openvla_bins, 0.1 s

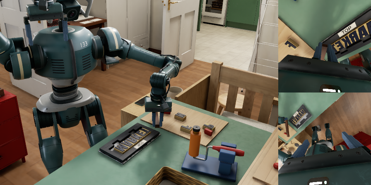R -319 -187 1047, -1 90 44, -88 20 -42, 110. L 80 136 1301, -1 88 47, -100 1 -2, 19. Base. Camera 1627, 1 -90 -44

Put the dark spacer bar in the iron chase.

128 128 128 128 128 128 255 111 132 119 128 141 135 0 128 128 128
